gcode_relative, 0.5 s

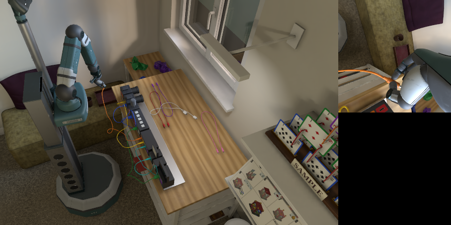R 277 333 917, 51 -25 -82, -45 74 -50, 1, tips 16 33 107, 19 54 109, 6 45 63. Base. Camera 282 -1234 2351, 21 63 -75, 96 -28 4

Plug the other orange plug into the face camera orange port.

G91 G1 X60.0 Y-37.0 Z-64.9 A8.1 B-2.0 C-15.6 S0.0
